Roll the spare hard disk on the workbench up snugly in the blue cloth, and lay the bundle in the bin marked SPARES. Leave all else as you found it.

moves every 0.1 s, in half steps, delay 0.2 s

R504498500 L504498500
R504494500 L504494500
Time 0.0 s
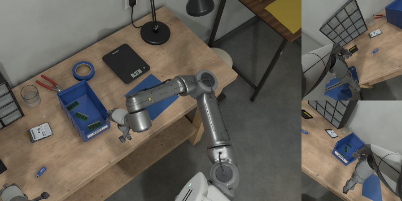C559 R485852423500600500430500571104t509490633i525612635m507613635r489613631e572815458 L400849344500600500570500429104t509510633i525388635m507387635r489387631e417844249

R502482500e498486500 L502482500e498486504
R502466500e498470500 L502464500e498468504
R504452498e498458500 L504450500e498456504
R504444498e498452500 L504442498e497452506
R504446500e498454500 L504446500e499454506
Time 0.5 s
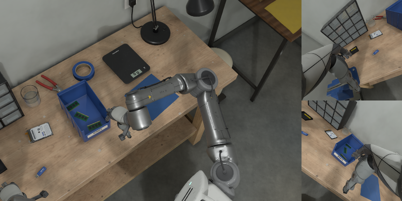C559 R485846423500600500430500571104t509490633i525612635m507613635r489613631e572810458 L400843344500600500570500429104t509510633i525388635m507387635r489387631e417838250

R502452502e500456500 L502450500e499456506
R502456500e500458500 L502454500e498458504
R502460500e498462500 L502458500e498462504
R504458500e500464500 L504458500e498462504
R504464500e500468500 L504464500e500466504
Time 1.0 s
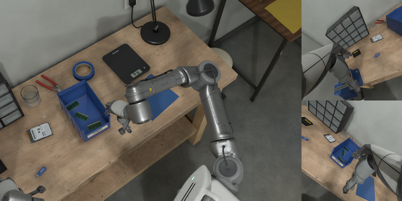C559 R485834423500600500430500571104t509490633i525612635m507613635r489613631e572798457 L400830344500600500570500429104t509510633i525388635m507387635r489387631e416826250

R504464500e498466500 L504462500e500466504
R502468500e498466502 L504466500e502466502
R502478500e500476502 L502478500e500476502
hold
hold
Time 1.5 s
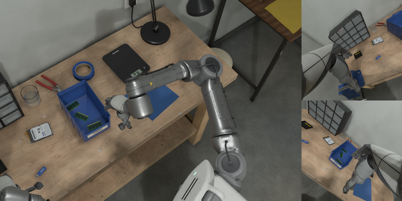C559 R485826423500600500430500571104t509490633i525612635m507613635r489613631e572789458 L400822344500600500570500429104t509510633i525388635m507387635r489387631e417817249

hold
hold
hold
B500496500
B502485499
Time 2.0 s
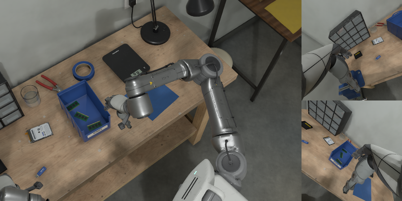C559 R485826423500600500430500571104t509490633i525612635m507613635r489613631e572789458 L399822344500600500570500429104t509510633i525388635m507387635r489387631e417817249

L506496501 B503471498
B504458497
B505447497
B507440496
B507437496
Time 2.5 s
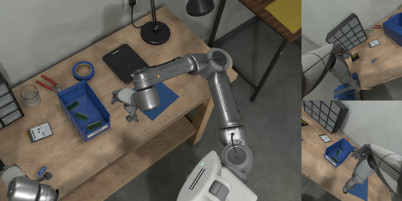C559 R497826436500600500430500572104t509490633i525612635m507613635r489613631e584789470 L410822358500600500570500428104t509510633i525388635m507387635r489387631e426817264

R500498496 B506438496
B506444497
B505453497
B503465497
B502479498
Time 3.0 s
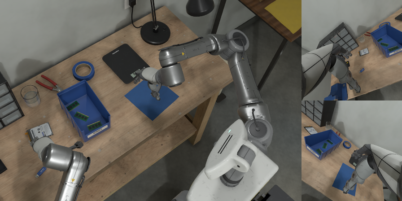C559 R518826461500600500431500572104t509490633i525612635m507613635r489613631e604789493 L430822383500600500569500428104t509510633i525388635m507387635r489387631e445817287

hold
hold
hold
hold
hold
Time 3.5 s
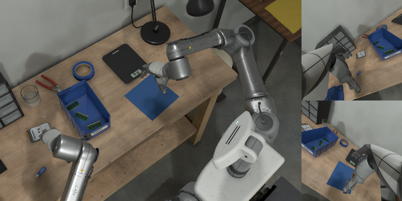C559 R520826464500600500431500573104t509490633i525612635m507613635r489613631e608789497 L433822387501600500569500427104t509510633i525388635m507387635r489387631e448817292

hold
hold
hold
hold
hold
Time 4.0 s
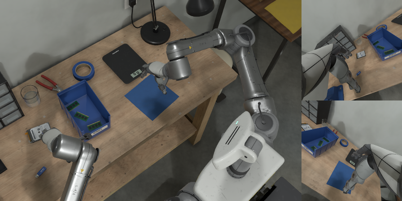C559 R521826464500600500431500573104t509490633i525612635m507613635r489613631e608789497 L433822387500600500569500427104t509510633i525388635m507387635r489387631e448817292

hold
Ri499500500m500495500r500499500
Ri496500500m499469495r499481501
Ri494500500m499443473r499449488
Ri493500499m500447455r500436456
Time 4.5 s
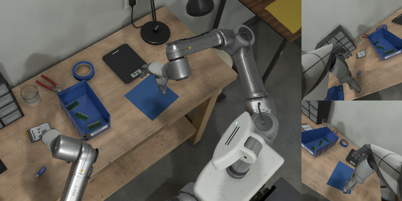C559 R521826464500600500431500573100t509490633i523612635m506600635r488607632e608789497 L433822387500600500569500427104t509510633i525388635m507387635r489387631e448817292

Ri497500500m500472456r501457447
Ri498502499m501492479r502485461
Ri499503499m501498492r501498485
Rm501499495r501500493
Rt500503501i499499500m500500495r500501495 L502498500t500499500i500501500m500501500r500501500
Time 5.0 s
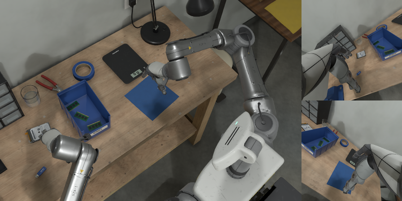C559 R521826464500600500431500573073t509490633i517610635m506547585r489543576e608789497 L433822387500600500569500427104t509510633i525388635m507387635r489387631e448817292

Rt501507501i499495501r500501497 L497506508500502500500t501495501i500505501m500505500r500505500
Rt502509501i500492501 L488516519t501492500i500508500m500508500r500508500
Rt502510500i500491500 L476530537500506500500t501491500i500509500m500510500r500510500
Rt501509500i500490500 L465544552500508502500t502491500i500509500m500510500r500510500
Rt502509500i500490500 L456554561502510502500t502490500i500509500m500510500r500510500
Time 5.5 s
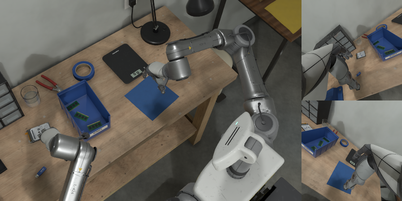C559 R521826464500600500431500573058t510500634i516602636m506547580r489544571e608789497 L430825391501600500567499426089t510501634i525397635m506396635r489395631e448820295

Rt502509500i500490500 L452558565502510502500t502490500i500510500m500511500r500510500
Rt502509500i500490500 L451560567502512502500t500497500i500501500m500501500r500505500
Rt502509500i500490500 L451560569502512502500t501485500i500507500m500504500r500505500
Rt501509500i500490500 L449562570502510504500t500498500i500503500r500502500
Rt501508500i500495500 L449560570502510504500t500498500i500504500m500505500r500503500
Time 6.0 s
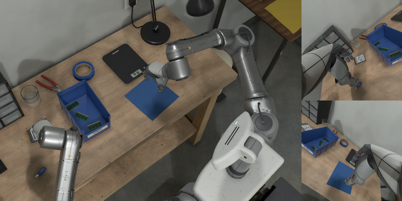C559 R521826464500600500431500573035t513515634i516585636m506547580r489544571e608789497 L417841408501600500559499420065t512488634i525407636m506407635r489408631e447828308

Rt500498500 L451562567502510504500i500501500
Rt500505499i501489498m500500499r500500499 L451560567502510504500
Rt500499500i500498500m500500501r499500500 L451560567502510502500
Rt501503500m500500501r500500501 L451560567504510502500
Rt500506499i500496499m500500501r501500500 L452566565504510504500
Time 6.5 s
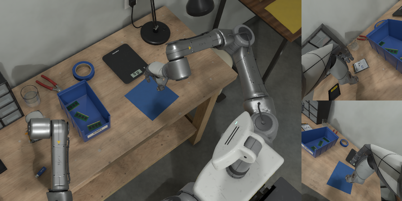C559 R521826464500600500431500573023t514522634i517574635m507547580r489544571e608789497 L403857425501600500552500414058t513486634i525411636m506411635r489411631e447834326

Rt501517497i501484496m500500497r500500497 L458574557502510504500
Rt500501500i499502500m500501500r500500499 L472580539
Rm500500501r500500501 L486582522502504504500
Rr500500502 L495570509
L500548500
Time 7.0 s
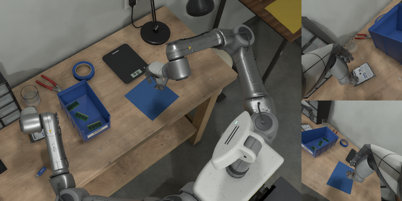C559 R521826465500600500431500573018t515527634i516575635m507547580r489543570e608789497 L393877438500600501545501411058t513486634i525411636m506411635r489411631e451838340

L502524498
hold
hold
hold
hold
hold
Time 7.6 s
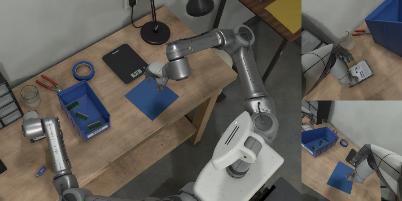C559 R521826464500600500431500573022t514524634i516578635m507547580r489544571e608789497 L393883438499600502545502411058t513486634i525411636m506411635r489411631e452841341

R504498498 L506496497
hold
L504496498
R504498500
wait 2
L502506500
L502520498
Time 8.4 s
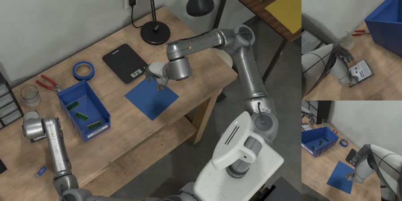C559 R521826464500600500431500573022t514524634i516578635m507547580r489544571e609789497 L393883438499600502545502411058t513486634i525411636m506411635r489411631e452842341

R502498498 L502530498
L504532498
L504526498
L504520498
L502508500
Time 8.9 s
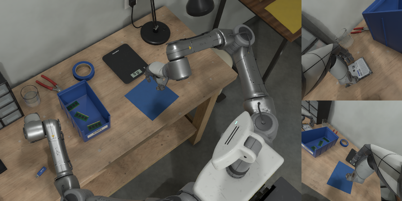C559 R521826464500600500431500573022t514524634i516578635m507547580r489544571e608789497 L393890438499600502545502411058t513486634i525411636m506411635r489411631e454844341

hold
hold
L502502498i500501500m500501500r500501500
Lt501496500i500504500m500505500r500505500
Li500505500
Lt501495500i500505500m500505500r500505500
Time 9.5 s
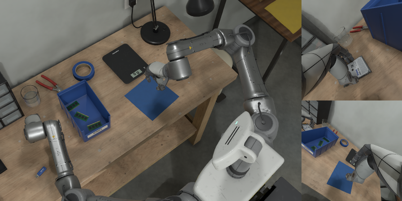C559 R521826464500600500431500573022t514524634i516578635m507547580r489544571e608789497 L393891438499600502545502411058t513486634i525412636m506412635r489412631e454845342

Li500505500m500505500r500505500
Lt501496500i500505500m500501500r500505500
Lt500501500i500506500r500505500
Lt500493499i500504499m500503499
Lt501483498i499510498m500506499
